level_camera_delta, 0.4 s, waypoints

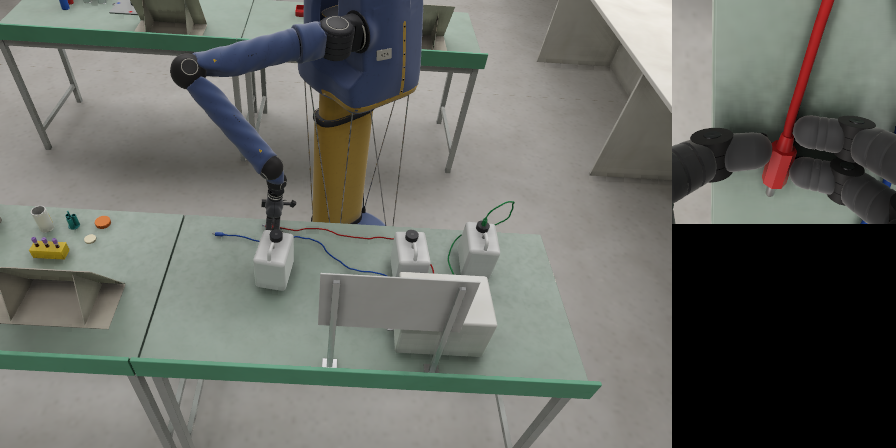R -184 1574 1460, -10 99 1, 6 1 -100, 12, tips 0 -19 159, 15 15 159, -15 15 160. Base. Camera 1577, 4 73 69, 100 -5 0

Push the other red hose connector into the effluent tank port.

R500500500500500500499t500498499i500494501m500501500 B500500500
